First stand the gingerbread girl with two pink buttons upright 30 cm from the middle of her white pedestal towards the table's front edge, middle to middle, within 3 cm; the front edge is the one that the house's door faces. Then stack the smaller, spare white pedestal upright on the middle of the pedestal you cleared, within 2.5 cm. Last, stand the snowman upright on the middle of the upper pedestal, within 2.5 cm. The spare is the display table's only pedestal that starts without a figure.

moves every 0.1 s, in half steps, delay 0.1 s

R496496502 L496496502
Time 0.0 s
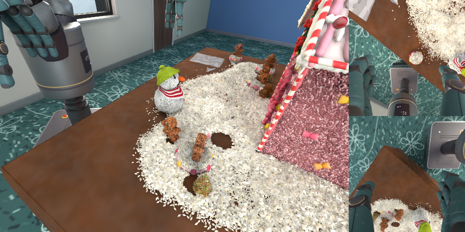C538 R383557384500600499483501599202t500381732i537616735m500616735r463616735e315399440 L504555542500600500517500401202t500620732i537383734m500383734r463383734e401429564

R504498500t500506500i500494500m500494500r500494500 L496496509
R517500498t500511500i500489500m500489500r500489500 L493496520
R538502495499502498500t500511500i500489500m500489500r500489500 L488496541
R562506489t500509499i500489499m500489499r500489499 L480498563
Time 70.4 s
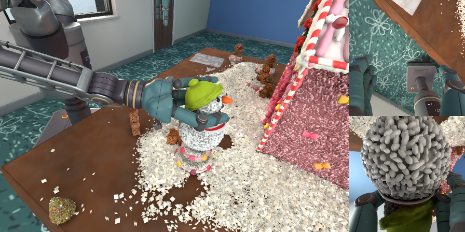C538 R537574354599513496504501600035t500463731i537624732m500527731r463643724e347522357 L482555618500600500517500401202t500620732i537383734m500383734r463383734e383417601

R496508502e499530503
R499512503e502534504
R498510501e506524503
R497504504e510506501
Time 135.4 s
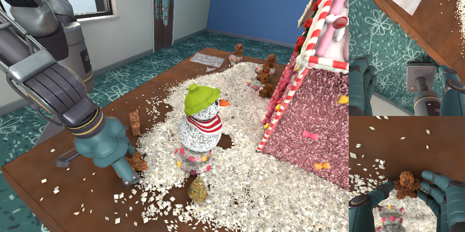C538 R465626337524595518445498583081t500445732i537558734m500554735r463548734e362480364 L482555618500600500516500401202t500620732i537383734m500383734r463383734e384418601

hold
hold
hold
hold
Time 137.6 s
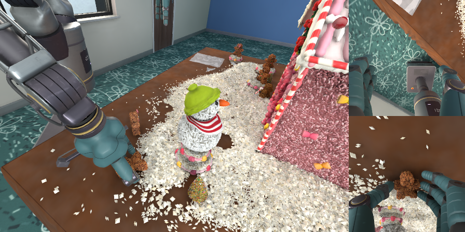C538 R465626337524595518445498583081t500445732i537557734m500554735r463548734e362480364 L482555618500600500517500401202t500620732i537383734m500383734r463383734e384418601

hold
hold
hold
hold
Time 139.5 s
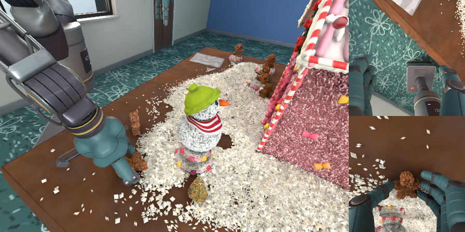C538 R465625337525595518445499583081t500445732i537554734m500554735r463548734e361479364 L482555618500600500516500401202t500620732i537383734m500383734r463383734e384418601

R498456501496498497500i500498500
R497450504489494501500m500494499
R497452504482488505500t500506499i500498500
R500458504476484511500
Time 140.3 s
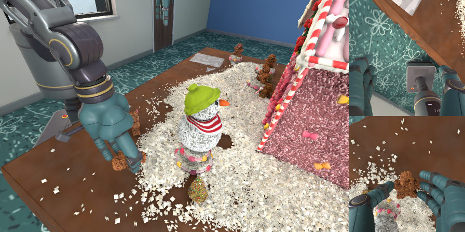C538 R465612337515599493430516569079t500445732i537551734m500553734r463547735e370456376 L482555618500600500516500401202t500620732i537383734m500383734r463383734e384417601

R489476501468482513500
R487478501468482513500
R484480500468482513500t500507499
R481484499467482514500
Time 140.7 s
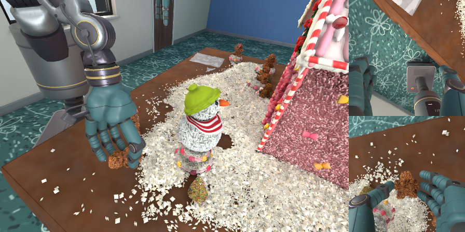C538 R462609336510596472419524554079t500446732i537551734m500553734r463547735e378446386 L482555618500600500517500401202t500620732i537383734m500383734r463383734e383417601

R481486499467482514500e540484535
R481488499467482514500
R480492497468482513500
R478496498468482513500
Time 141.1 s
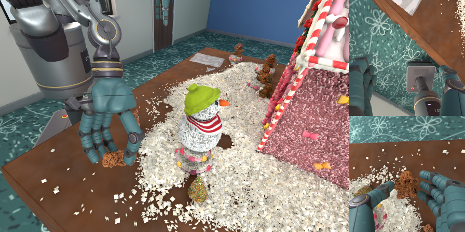C538 R459607335507587452411527535078t500446732i537551734m500553734r463547735e385443393 L482555618500600500517500401202t500620732i537383734m500383734r463383734e383417601

R478498498468482513500
R479498500468482513500
R478500498468482513500
R478500498468482513500
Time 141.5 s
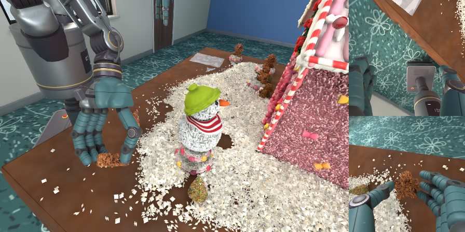C538 R455608334508575434404525516078t500447732i537551734m500553734r463547735e391445396 L482555618500600500517500401202t500620732i537383734m500383734r463383734e383417601

R478500498467482514500e537542493
R478502498466482512500
R478504498467482511500
R478506498467480511500
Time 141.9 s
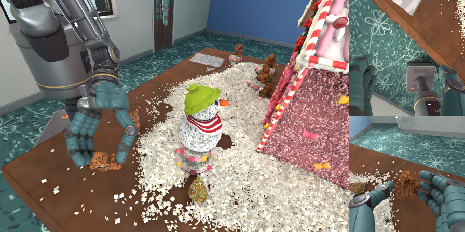C538 R451608333513559420402518497078t500447732i537551734m500553734r463547735e398453395 L482555618500600500517500401202t500620732i537383734m500383734r463383734e383417601

R478508498468482513500
R480510497468482513500
R480514497467482511500
R477522496469484510500
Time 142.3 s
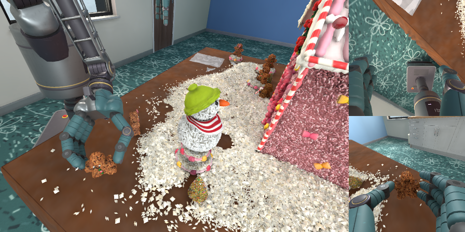C538 R447611332522541411402507479078t500447732i537551734m500553734r463547735e407466394 L482555618500600500516500401202t500620732i537383734m500383734r463383734e383417601

R479530495475488509500e538590491
R487530498484492504500e527572492
R490526499494498501500e515550494
R494512501
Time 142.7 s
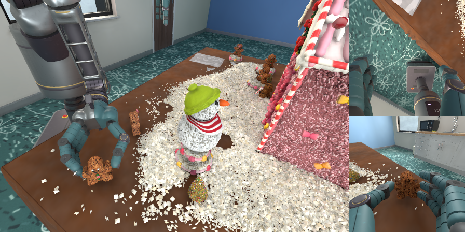C538 R444617331527531409404500472078t500447732i537551734m500553734r463547735e412480392 L482555618500600500516500401202t500620732i537383734m500383734r463383734e383417601

R496500502
hold
hold
hold
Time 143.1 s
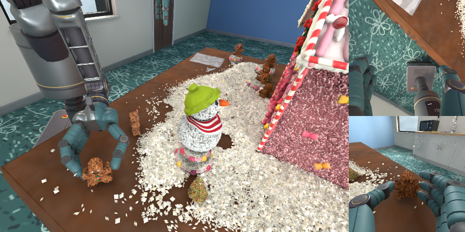C538 R444618331526531409404500473078t500447732i537551734m500553734r463547735e412480392 L482555618500600500516500401202t500620732i537383734m500383734r463383734e383418601

hold
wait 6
R498502501
R498508501503500501500
R498514501
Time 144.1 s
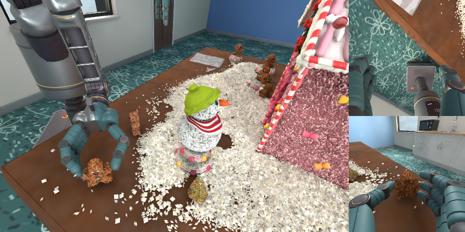C538 R444619331526532409404500473078t500447732i537551734m500553734r463547735e412481392 L482555618500600500516500401202t500620732i537383734m500383734r463383734e383418601

R498512501503500501500
R496510502503500501500
R496504502503500501500
R497502504
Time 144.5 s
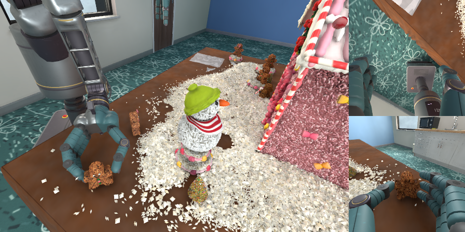C538 R444622331526534409404500473078t500447732i537551734m500553734r463547735e413482391 L482555618500600500516500401202t500620732i537383734m500383734r463383734e383418601

R498502501t500504500m500496500
R498502501t500501500m500499500r500499500
Rt500499500i500501500m500501500r500501500
Rt500498500i500502500m500501500r500502500
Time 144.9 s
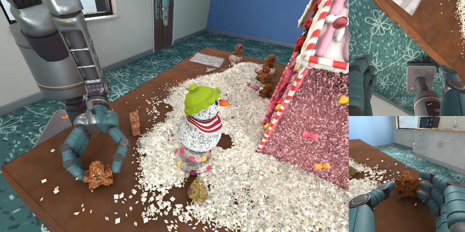C538 R444623331526534409404500473079t500446732i537551734m500554734r463547735e413483392 L482555618500600500517500401202t500620732i537383734m500383734r463383734e383418601

Rt500498500i500503500m500502500r500503500
Rt500497500i500503500m500503500r500503500
Rt500494500i500506500m500506500r500508500
Rt500487500i500511500m500511500r500518500
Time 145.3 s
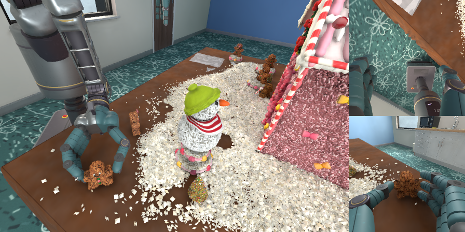C538 R444623331525534410404500473086t500443732i537555734m500557734r463551735e413483392 L482555618500600500516500401202t500620732i537383734m500383734r463383734e383418601

Rt500484500i500515500m500515500r500521500
Ri500513500r500515500
Rm500506500
R498496501i500503500m500501500
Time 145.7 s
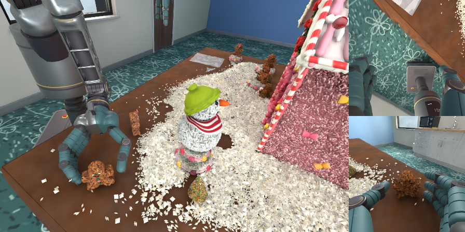C538 R444623331525534410404500473114t500428732i537569734m500571734r463570735e413483391 L482555618500600500516500401202t500620732i537383734m500383734r463383734e383418601

hold
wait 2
R498484501
R498472501e489476497
R496452502
